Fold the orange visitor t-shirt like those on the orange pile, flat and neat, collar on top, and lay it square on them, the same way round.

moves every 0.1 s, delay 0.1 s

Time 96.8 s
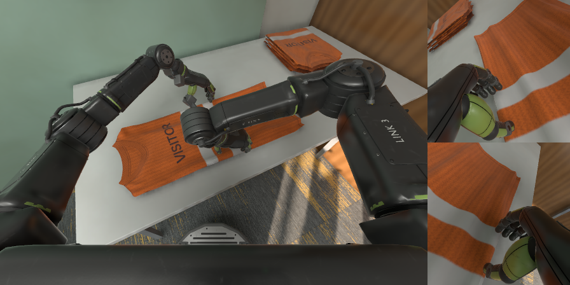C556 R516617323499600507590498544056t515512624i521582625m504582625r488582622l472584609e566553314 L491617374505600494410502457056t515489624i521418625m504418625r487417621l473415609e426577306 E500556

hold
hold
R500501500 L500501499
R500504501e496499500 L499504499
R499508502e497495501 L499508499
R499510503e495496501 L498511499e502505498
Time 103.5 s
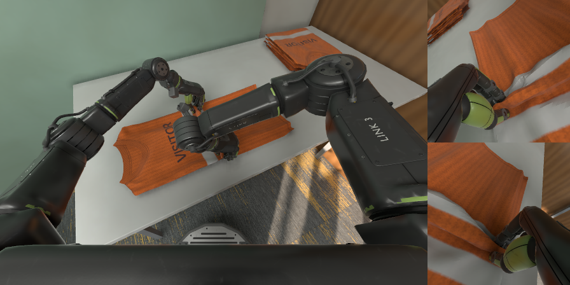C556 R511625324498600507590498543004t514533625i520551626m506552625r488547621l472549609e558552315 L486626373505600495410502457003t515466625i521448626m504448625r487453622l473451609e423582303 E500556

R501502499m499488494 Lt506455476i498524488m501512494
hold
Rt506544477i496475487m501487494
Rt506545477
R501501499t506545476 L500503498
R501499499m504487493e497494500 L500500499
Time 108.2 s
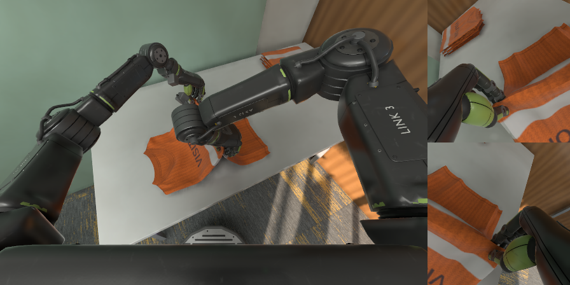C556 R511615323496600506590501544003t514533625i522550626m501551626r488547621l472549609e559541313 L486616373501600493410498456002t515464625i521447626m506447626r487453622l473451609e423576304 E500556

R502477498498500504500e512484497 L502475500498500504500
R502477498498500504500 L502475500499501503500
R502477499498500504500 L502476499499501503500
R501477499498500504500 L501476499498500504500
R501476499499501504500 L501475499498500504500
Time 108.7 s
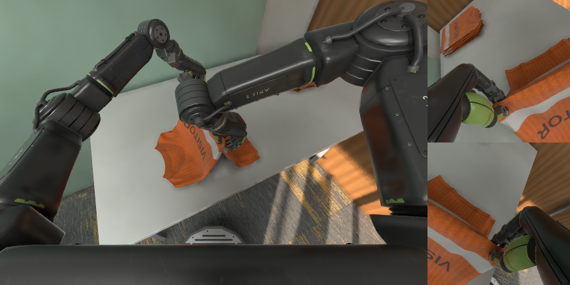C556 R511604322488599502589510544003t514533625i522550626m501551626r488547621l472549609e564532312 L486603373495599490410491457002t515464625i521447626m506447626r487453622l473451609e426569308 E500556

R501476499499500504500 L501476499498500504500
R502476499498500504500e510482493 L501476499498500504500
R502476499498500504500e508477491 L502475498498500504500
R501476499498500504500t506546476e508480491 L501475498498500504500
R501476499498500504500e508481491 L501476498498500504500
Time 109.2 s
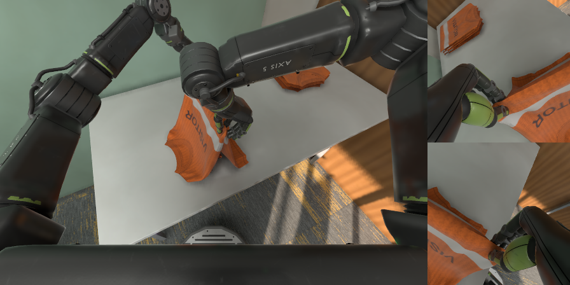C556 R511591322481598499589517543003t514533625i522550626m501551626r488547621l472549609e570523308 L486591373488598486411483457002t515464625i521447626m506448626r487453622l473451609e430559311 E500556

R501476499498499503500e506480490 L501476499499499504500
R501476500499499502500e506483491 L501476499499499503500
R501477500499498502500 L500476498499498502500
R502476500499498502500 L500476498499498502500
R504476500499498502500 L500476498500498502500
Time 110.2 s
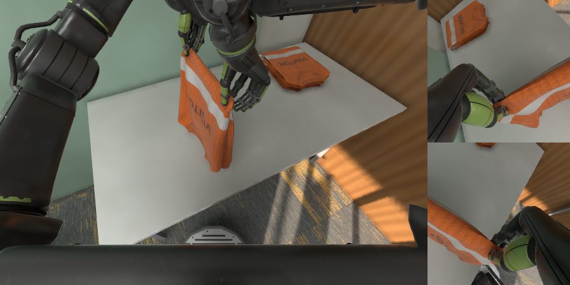C556 R513566324474596494584526548003t515533625i522550626m501551626r488547621l472549609e578506298 L485565373481596482416474453002t515464625i521447626m506448626r487453622l473451609e439541312 E500556

R501493500 L499492498
R500497499
hold
hold
L500499498
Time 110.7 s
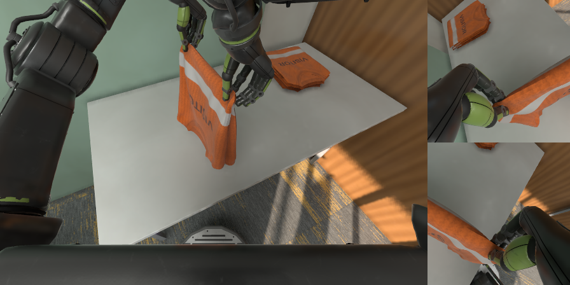C556 R514564324473596494584526548003t515533625i522550626m501551626r488547621l472549609e578505297 L485564373481596481416474452002t515464625i521447626m506448626r487453622l473451609e439539312 E500556

hold
hold
R500499498 L501499498
hold
hold
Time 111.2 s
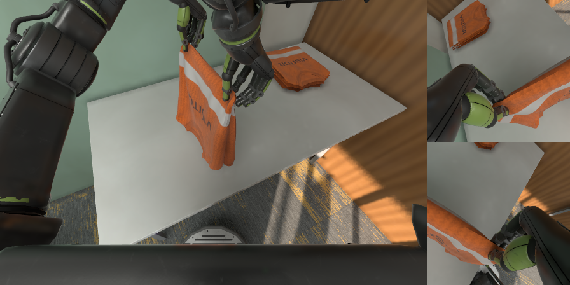C556 R514564324473596494584526548003t515533625i522550626m501551626r488547621l472549609e578505297 L485564373481596482416474452002t515464625i521447626m506448626r487453622l473451609e440539312 E500556

hold
hold
hold
hold
hold
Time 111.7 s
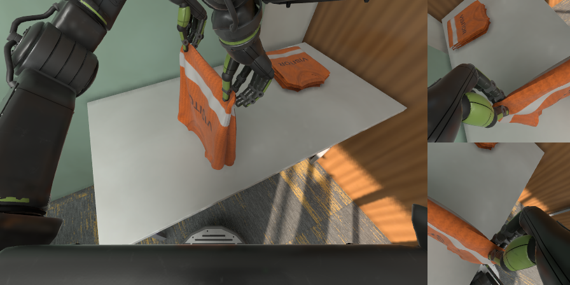C556 R514564323473596494584526548003t515533625i522550626m501551626r488547621l472549609e578505297 L485564373481596482416474452002t515464625i521447626m506448626r487453622l473451609e440539312 E500556

hold
hold
hold
hold
hold
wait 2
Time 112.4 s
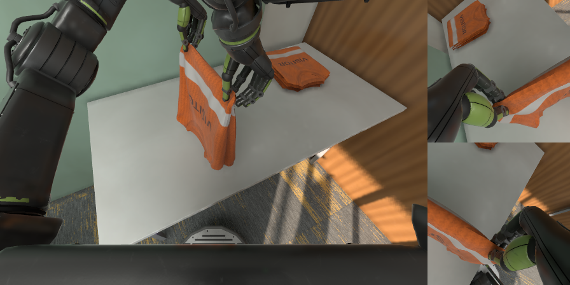C556 R514564323473596494584526548003t515533625i522550626m501551626r488547621l472549609e578505297 L485564373481596482416474452002t515464625i521447626m506448626r487453622l473451609e440539312 E500556

hold
hold
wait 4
R502498500500497499500 L498498497500497499500
R505497502501495499500 L497498496501495499500
R508497504502493498500 L495497495502493498500
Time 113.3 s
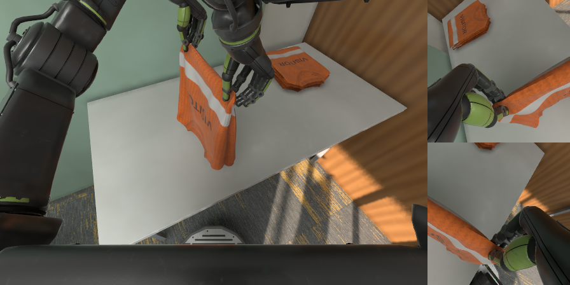C556 R514564324474596493583526549003t515533625i522550626m501551626r488547621l472549609e578505297 L485564373481596481417474451002t515464625i521447626m506447626r487453622l473451609e439540312 E500556

R510497505502491497500 L495496494502491497500
R511497506502491497500 L495496494502490497500
R511496506503491497500 L495497494502491497500
R511497506503490497500i496474486 L496497493502491497500e482504495
R511497507502490497500 L497497493502490497500
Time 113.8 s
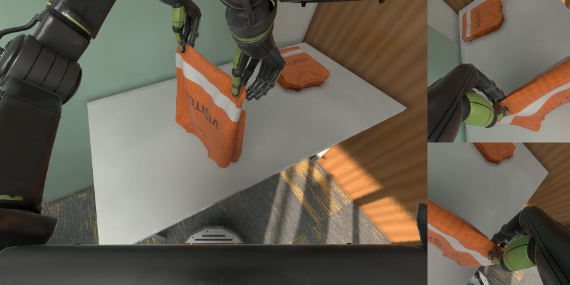C556 R519563327480598493576520562003t515533625i522551626m501551626r488547621l472549609e583506296 L483563371489598483424480438002t515464625i521447626m506447626r487453622l473451609e429544311 E500556

R512497507502491498500 L498497493502490497500
R512498506503491498500 L499498494502490497500
R512499506503490497500 L500498494502490497500
R512499507503490497500 L501498493502491498500
R512498507503490498500 L502498493503491498500
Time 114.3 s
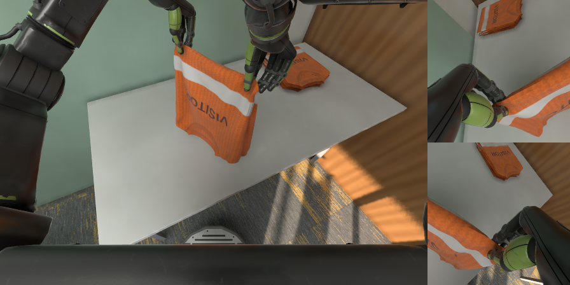C556 R526562332487599495562512577003t516534625i521552626m501551626r488547621l472549609e591508293 L482562368498599486438488423002t514464625i521447626m506447626r487453622l473451609e420546308 E500556

R513498506503491498500t505545476 L503499492503490498500
R513499506503491498500 L503499491503490498500
R513499507504490499500 L503499490503491498500
R513499507504490499500 L503499490503491498500
R513498507503490499500 L504499489503490499500
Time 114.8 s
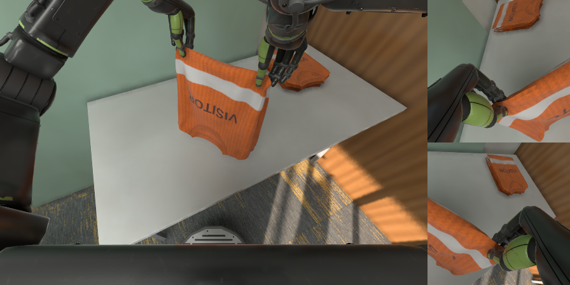C556 R534562337491600499547506588002t517534625i521552626m501550625r488547621l472549609e600512290 L484562364504600492452495412002t513464625i521448626m506446626r487453622l473451609e416548307 E500556

R513498507503491498500 L504499488503490499500
R513499507504491498500e514505492 L504499488503490498500
R512499507504490499500 L504499489503490498500
R512498507503490499500 L504498489503491499500
R512499507503490499500 L505499489503491499500
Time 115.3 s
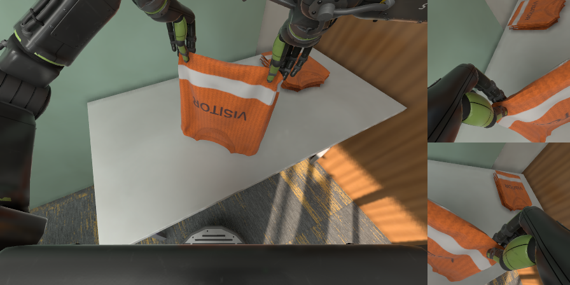C556 R541562341494600503531499595002t518534625i522553626m502550625r488547621l472549609e608516286 L487562359507600499470501405002t513464625i521448626m506446626r487453622l473451609e414549306 E500556

R511499508504491499500 L506499489503490499500
R511499508504491500500 L507499489503490500500
R511498508504490500500 L507498490503491500500
R511498508504490499500 L508499490503491500500
R510498509504491499500 L509499489504490500500
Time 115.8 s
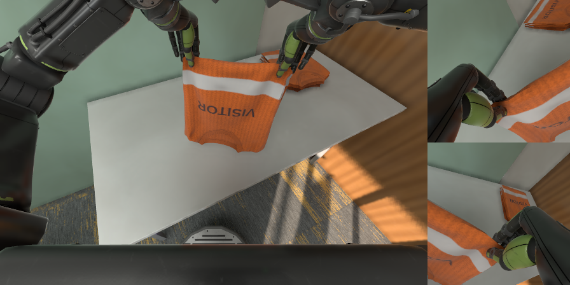C556 R546562346494600508514493599002t519535625i522553626m502550625r488547621l472549609e614520282 L490562355508600506485507401002t512463625i521448626m506446627r487452622l473451609e415549307 E500556

R510499509504491500500 L509498489504490500500
R509499509504491500500 L509498490503491499500
R507499507503492500500 L508499492502493499500
R505498505502494500500 L505500494502494500500
L501499496
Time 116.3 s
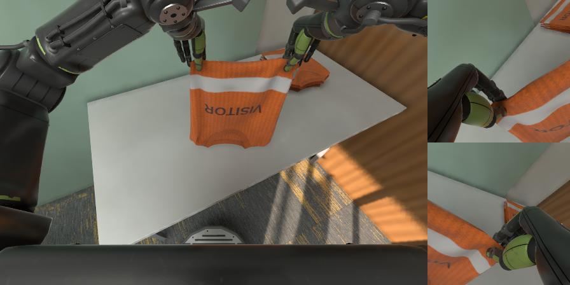C556 R552562352493599513497487599001t520535625i522553627m502550625r488547621l472549609e620526278 L495562350507599513503513401001t511463624i521448626m506445627r487452622l473451609e422547309 E500556

hold
R498499499
hold
hold
hold
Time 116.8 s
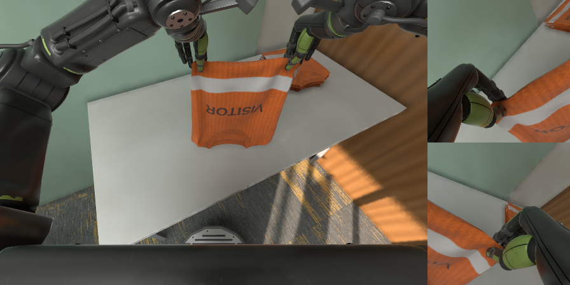C556 R552562352493599514495486599001t520535625i522553627m502550625r488547621l472549609e620526278 L495562350506599514505514401001t511463624i521448626m506445627r487452622l473451609e422547309 E500556

hold
hold
R498498499
hold
hold
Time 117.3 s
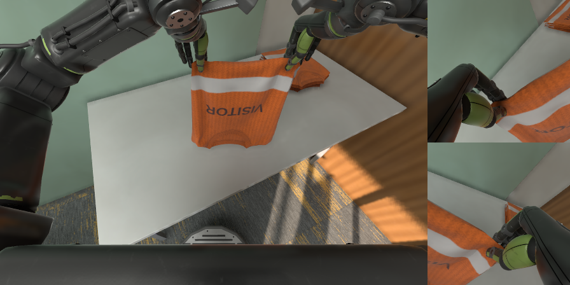C556 R552562353492599514495486599001t520535625i522553627m502550625r488547621l472549609e620526278 L495562350506599514505514401001t511463624i521448626m506445627r487452622l473451609e422547309 E500556

hold
hold
hold
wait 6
Re500506503
Re500515507
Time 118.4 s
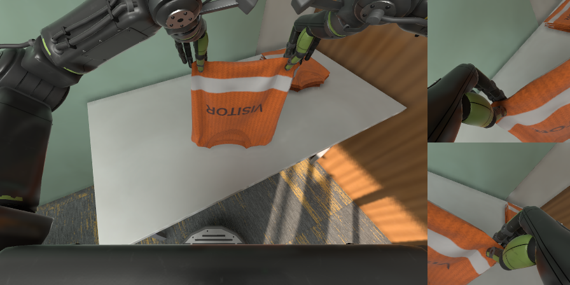C556 R552562353492599514495486599001t520535625i522553627m502550625r488547621l472549609e620526278 L495562350506599514505514401001t511463624i521448626m506445627r487452622l473451609e422547309 E500556

Re500523510
Re500527511
Re498525511
Re497526511 L499499499
Re495525511
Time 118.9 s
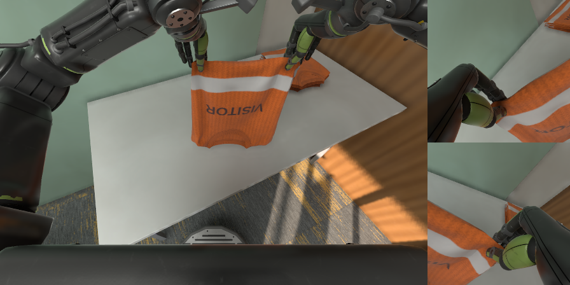C556 R552562353492599514495486599001t520535625i522553627m502550625r488547621l472549609e620537282 L495562350506599514505514401001t511463624i521448626m506445627r487452622l473451609e422547309 E500556

Re494525511 Le498497499
Re493528512
hold
Re488529511
Re484537515
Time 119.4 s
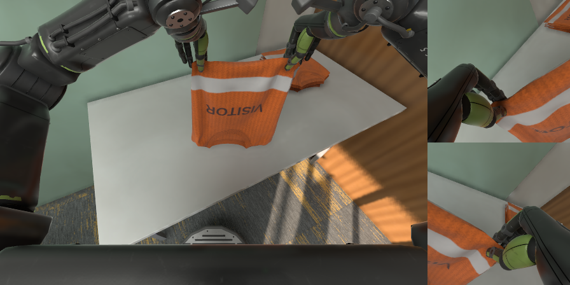C556 R552563353492599513495486599001t520535625i522553627m502550625r488547621l472549609e617550287 L495562350506599514505514401001t511463624i521448626m506445627r487452622l473451609e422546309 E500556

Re482534514
Re480529513
Re479528512
Re476528512
Re473528512
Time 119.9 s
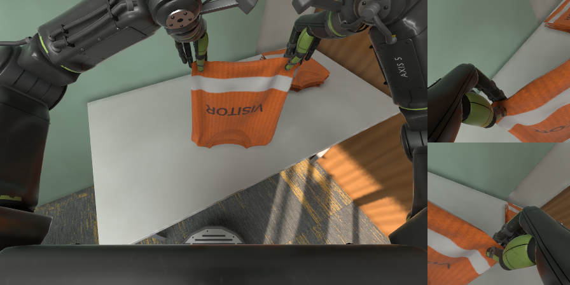C556 R552562352492599514495486599001t520535625i522553627m502550625r488547621l472549609e605570295 L495562350506599514505514401001t511463624i521448626m506445627r487452622l473451609e422546309 E500556

Re470526512
R499499499e475519509
Re488509504
hold
R500498498
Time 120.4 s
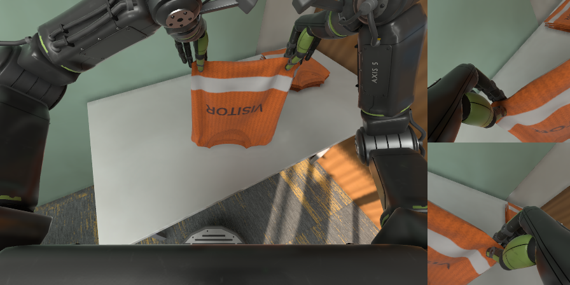C556 R552562352492599513495486599001t520535625i522553627m502550625r488547621l472549609e596578298 L495562350506599514505514401001t511463624i521448626m506445627r487452622l473451609e422546309 E500556

hold
hold
hold
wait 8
B501498500
B502494501
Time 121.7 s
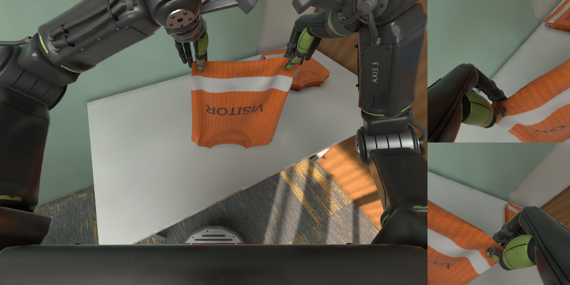C556 R552562352493599513495486599001t520535625i522553627m502550625r488547621l472549609e596578298 L495562350506599514505514401001t511463624i521448626m506445627r487452622l473451609e422546309 E500556

B503489503
B505483505
B508477506
B510472506
B511467507
